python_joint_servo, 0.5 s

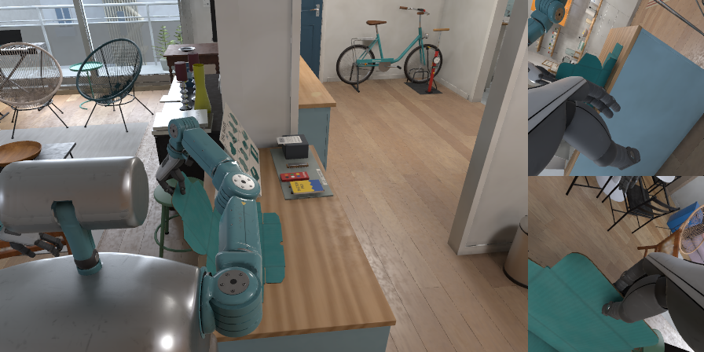R joints 101 3 -67 46 86 -89 -52, 606 -34 1091, 18 -28 -94, -1 96 -29, 2, tips 15 39 125, 21 56 125, 4 54 126. L joints 77 83 -74 102 130 -61 -92, 450 343 990, 34 -14 -93, 5 99 -13, 62, tips 15 -8 124, 21 -85 125, 4 -85 125. Torso joints 297. Base. Camera -424 -296 1737, 87 0 -50, -1 -100 -2
right.servo_j([1.762, 0.059, -1.169, 0.806, 1.500, -1.559, -0.916])
right.gripper.move(0.002)
right.move_thumb(0.015, 0.039, 0.125)
right.move_index(0.021, 0.056, 0.125)
right.move_middle(0.004, 0.054, 0.126)
left.servo_j([1.352, 1.445, -1.288, 1.778, 2.263, -1.056, -1.614])
left.gripper.move(0.062)
left.move_thumb(0.015, -0.008, 0.124)
left.move_index(0.021, -0.085, 0.125)
left.move_middle(0.004, -0.085, 0.125)
torso.move(0.297)
base.move(0.000, 0.000, 0.000)

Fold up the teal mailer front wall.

right.servo_j([1.837, 0.034, -1.135, 0.770, 1.515, -1.628, -0.902])
right.gripper.move(0.000)
right.move_thumb(0.020, 0.077, 0.103)
right.move_index(0.019, 0.031, 0.113)
right.move_middle(0.005, 0.039, 0.118)
left.move_thumb(0.015, -0.008, 0.125)
